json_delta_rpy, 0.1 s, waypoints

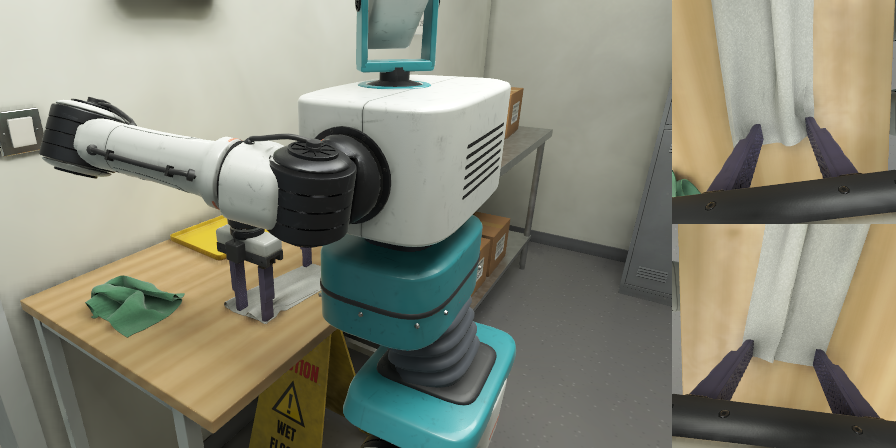R 329 -198 15, 0 1 -100, 100 -5 0, 82. L 346 26 15, 0 0 -100, -100 5 0, 59. Base. Camera -230 632 536, 49 -78 -38, -85 -53 -1

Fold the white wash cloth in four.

{"right": {"position": {"x": -2.0, "y": -0.7, "z": 3.0}, "rotation": {"roll": -0.3, "pitch": 0.6, "yaw": 0.0}}, "left": {"position": {"x": -1.9, "y": 0.2, "z": 3.0}, "rotation": {"roll": 0.1, "pitch": -0.3, "yaw": -0.3}}, "base": {"forward": 0.0, "left": -0.1, "turn_left": 0.0}}
